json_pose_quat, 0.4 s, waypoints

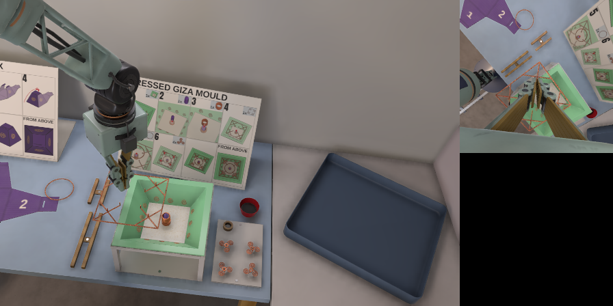R 583 -258 216, -1 2 -100, 72 -70 -2, 2. Camera -108 -509 1126, 68 -2 -73, 9 -99 10
{"arm": {"position": [0.583, -0.258, 0.216], "rotation": [0.010, -0.921, -0.389, -0.001], "gripper": 0.002}}

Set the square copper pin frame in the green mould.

{"arm": {"position": [0.595, -0.334, 0.177], "rotation": [-0.002, -0.921, -0.389, 0.003], "gripper": 0.000}}
